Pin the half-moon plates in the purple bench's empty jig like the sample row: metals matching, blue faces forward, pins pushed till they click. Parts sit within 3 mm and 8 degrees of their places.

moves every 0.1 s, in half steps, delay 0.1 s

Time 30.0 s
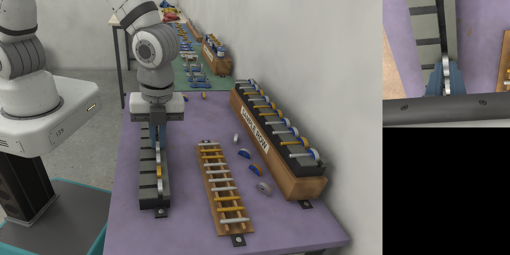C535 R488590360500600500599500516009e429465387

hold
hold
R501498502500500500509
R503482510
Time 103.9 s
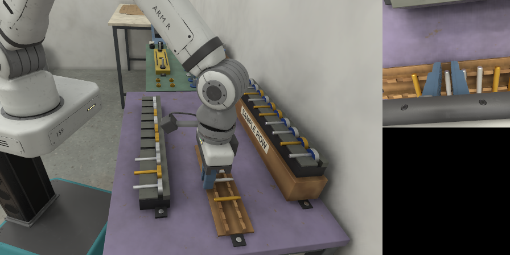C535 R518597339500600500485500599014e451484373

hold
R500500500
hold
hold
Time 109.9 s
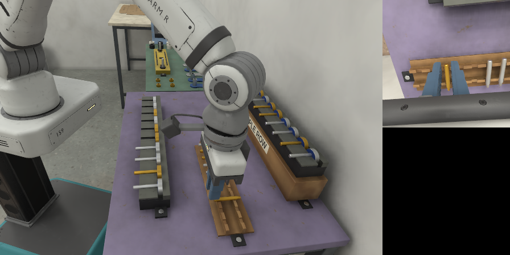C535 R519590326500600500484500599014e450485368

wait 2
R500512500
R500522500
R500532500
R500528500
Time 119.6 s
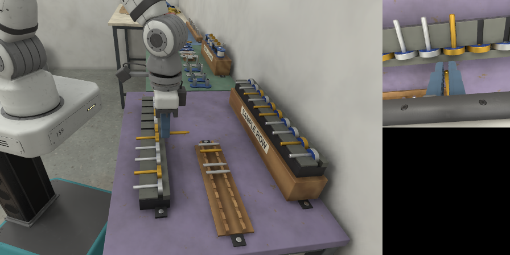C535 R489587368500600500484500599007e429464391

R400500546
R421504535
R443506524
R471506513
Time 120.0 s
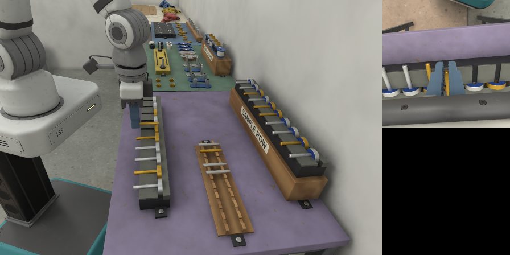C535 R471587376500600500484500599007e415459396

hold
hold
hold
R500514500499500507500
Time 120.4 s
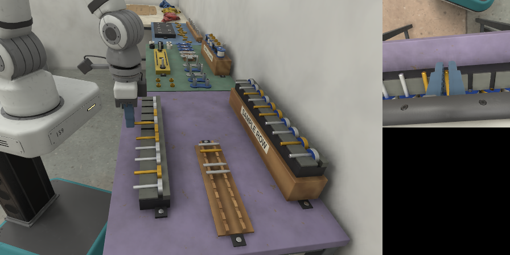C535 R469588377500600500484500599007e413458397

R497526499497500513500
R500528500499500512500
R502516499
R504506500
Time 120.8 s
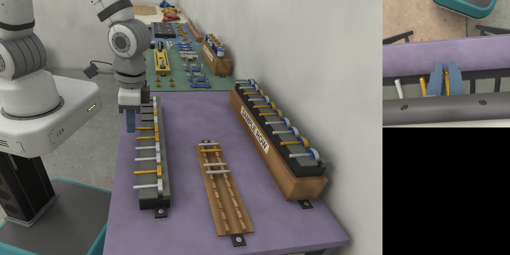C535 R469592377493600499484500599007e418460396

R510502502
R515502504
R517500503
R520500504
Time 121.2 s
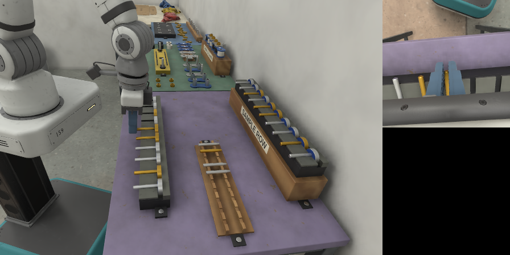C535 R470593377493600499484499599007e420460395

R521502503
hold
hold
hold
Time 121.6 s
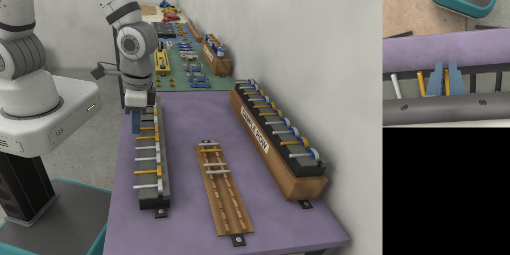C535 R472593378492600499484499599007e422461395

R504500500
R502500499499500498510
R500500500499500498507
hold
hold
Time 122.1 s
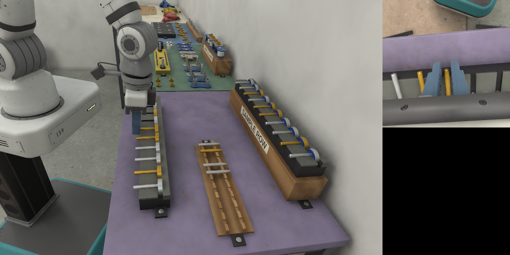C535 R472593378493600499484500599014e422461395

R500496500
R501480497
R507462492
R532460475501500497500
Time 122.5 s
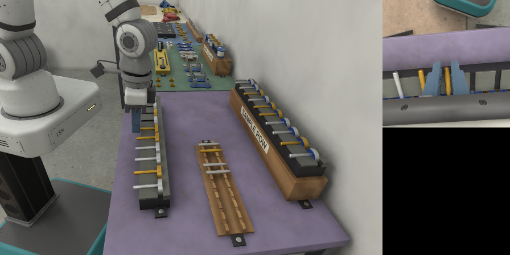C535 R472590377493600499484500599014e421460396

R561470456
R579486440501500497500
R584496435500500496500
R584500435500500496500
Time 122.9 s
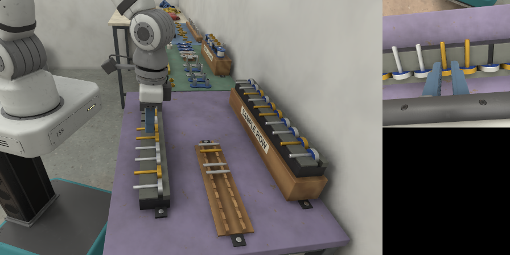C535 R484585368495600500484500599014e423462393

R586500434500500496500
R586500434500500496500
R584502435500500496500
R583506438500500496500
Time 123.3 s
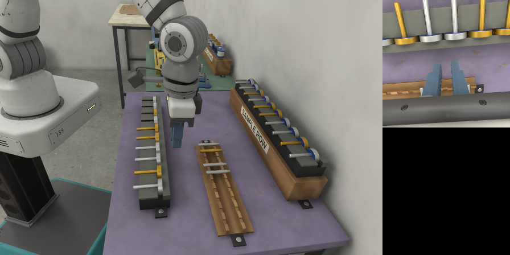C535 R501585355497600500484499599014e435468386

R578512441500500496500
R556520456500500496500
R532526475
R512520492
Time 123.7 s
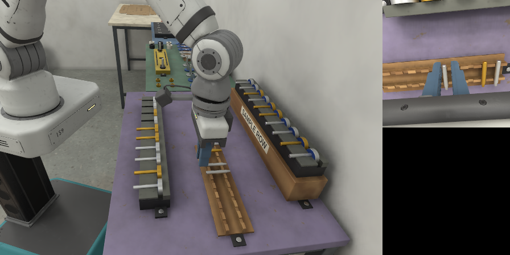C535 R515588345500600501484499599014e445477379

R504508498
hold
hold
hold
R500512500
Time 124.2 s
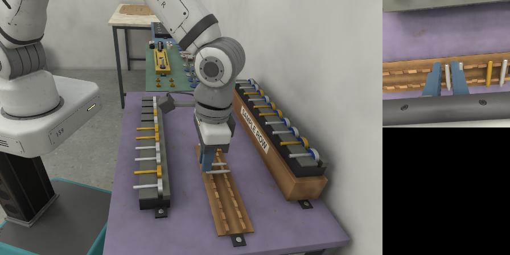C535 R516590345500600500484500599014e447479377

R501524502
R501532502
R501528502
R500520500
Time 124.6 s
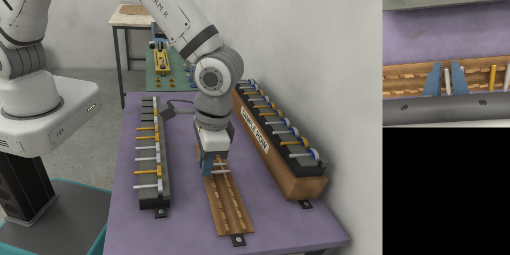C535 R516595345500600500484500599014e449480377

R503512501
hold
hold
R500498500500502500486
hold
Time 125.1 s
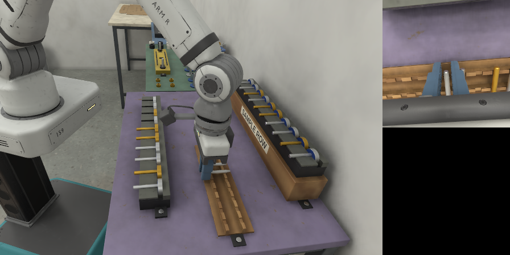C535 R517597345500600500484500599014e450481376

R500500500500500500500
hold
R500500500
hold
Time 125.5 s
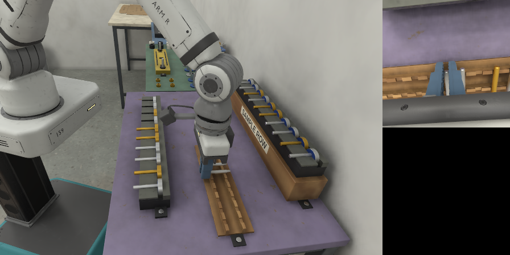C535 R517597345500600500484500599007e450481376

hold
R498476501
R490452507
R465444529
R438456554
R418474573
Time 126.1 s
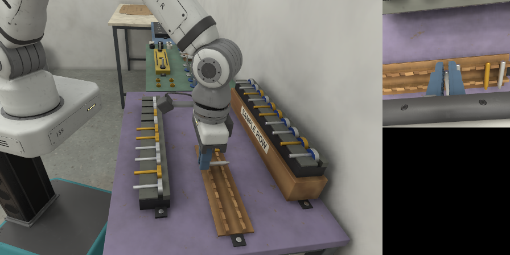C535 R514590347500600500484500599007e445477379

R412488578
R408498580
R408500580
R408500580
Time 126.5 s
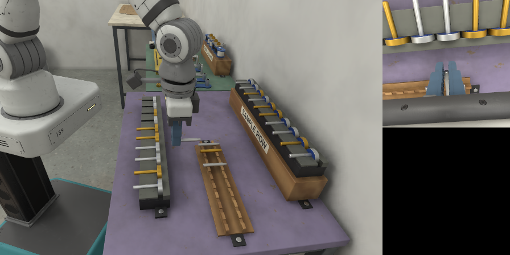C535 R497587362501600500484500599007e432466388

R410500579
R411500576
R414500575
R430502560
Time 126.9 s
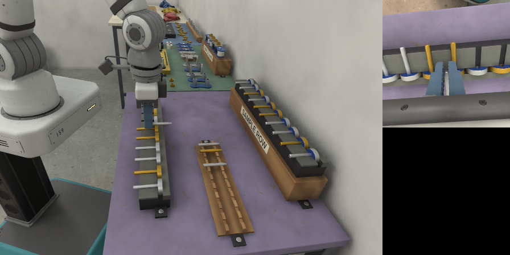C535 R478587378500600500484500599007e418460396

R450506543
R475506522
R491502509
hold
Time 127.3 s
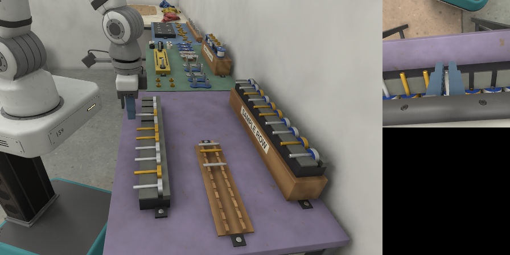C535 R467588387500600500484500599007e410457401

hold
hold
R499514498497498508500
R499528498496498515500
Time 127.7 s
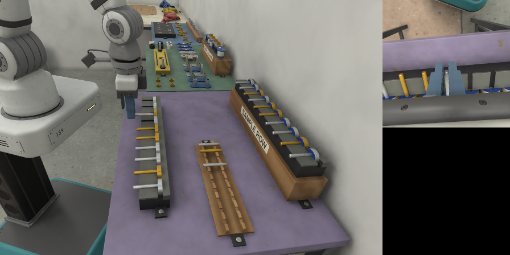C535 R467588387500600500484500599007e410457401

R502528499
R503516501
R505504502
R510502502
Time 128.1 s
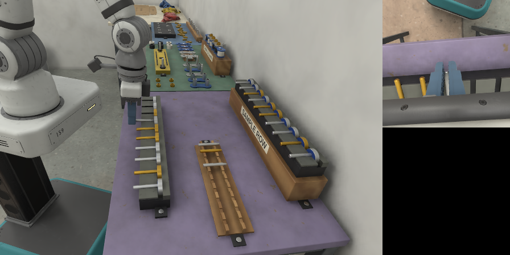C535 R467592387493600499483500599007e417459399

R516502501
R517502503
R520500504
R521500503
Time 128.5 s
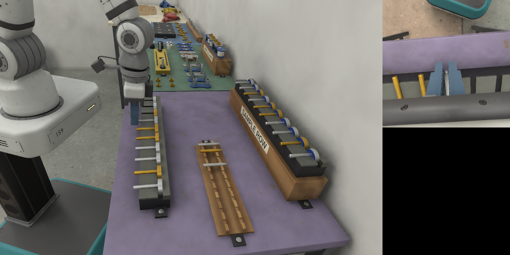C535 R469593388492600499483500599007e419460399

hold
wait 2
R506500499
R502500499501500497510
R500500500501500497507
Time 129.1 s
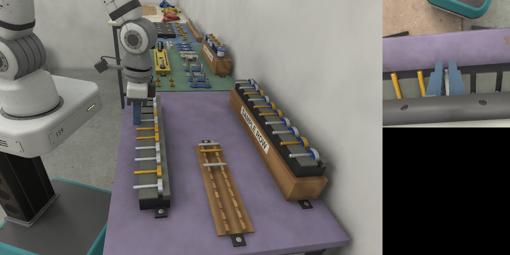C535 R470593388492600499483500599007e421460399

hold
hold
R502494499
R504476498
